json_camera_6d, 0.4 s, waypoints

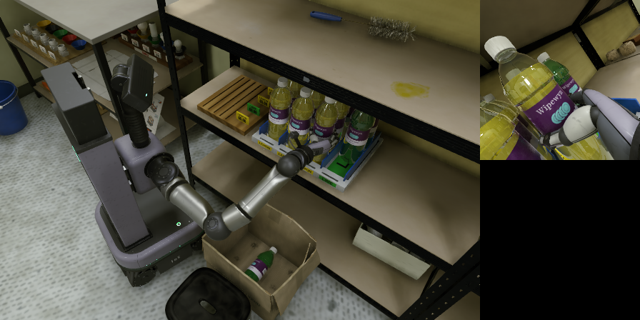R 280 -102 1154, 19 -71 68, 98 13 -13, 59, tips 12 6 106, 17 78 107, 3 77 106, -12 78 102. Base. Camera 1521, 0 -67 -74
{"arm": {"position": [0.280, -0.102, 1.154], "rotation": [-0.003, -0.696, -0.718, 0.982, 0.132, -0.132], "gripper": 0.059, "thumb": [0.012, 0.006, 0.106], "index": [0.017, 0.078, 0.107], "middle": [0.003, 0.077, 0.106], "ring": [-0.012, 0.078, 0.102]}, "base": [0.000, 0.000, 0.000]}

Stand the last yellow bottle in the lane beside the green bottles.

{"arm": {"position": [0.283, -0.095, 1.167], "rotation": [-0.002, -0.690, -0.724, 0.981, 0.140, -0.136], "gripper": 0.044, "thumb": [0.016, 0.030, 0.104], "index": [0.018, 0.064, 0.108], "middle": [0.003, 0.069, 0.105], "ring": [-0.011, 0.074, 0.102]}, "base": [0.000, 0.000, 0.000]}
